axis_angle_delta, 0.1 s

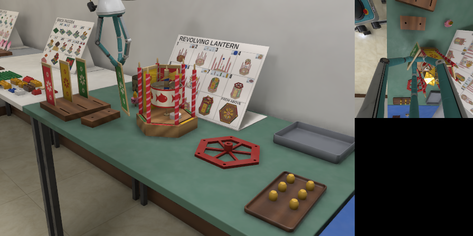R 433 -366 225, 7 -7 -100, 73 -67 9, 0, tips 0 -8 199, 4 4 199, -4 4 198. Base. Camera -477 -921 448, 87 34 -36, 37 -93 1

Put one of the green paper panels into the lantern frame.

position: 0.1 -4.6 -0.2; rotation: -0.29 -0.28 -0.92 3.2; gripper: 2.5; thumb: 0.0 2.1 -0.9; index: -2.3 -1.5 -1.3; middle: 2.3 -1.5 -1.2
base: 0.0 0.0 0.0
